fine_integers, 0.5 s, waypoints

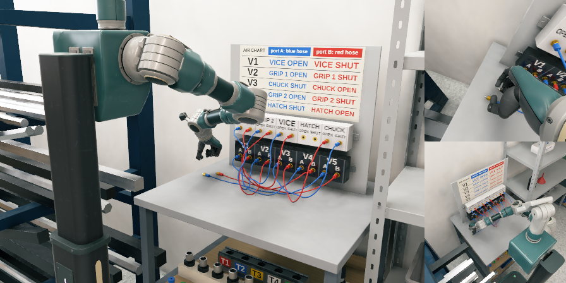R 586 112 74, 1 28 -96, 100 -6 -1, 12, tips 17 28 106, 17 66 108, 6 43 74, -10 40 66, -22 39 59. Base. Camera -649 -842 562, 78 57 -26, 59 -80 0
58588,11193,7408,-21305,-20016,-2939,1158,1706,2805,10600,1734,6581,10790,607,4346,7385,-994,4038,6569,-2162,3914,5908,0,0,0

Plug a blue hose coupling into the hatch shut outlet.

58628,7513,6220,-21053,-20295,-3045,1154,1710,2802,10601,1719,6614,10780,581,4304,7349,-999,4040,6569,-2140,3909,5912,6,0,-2
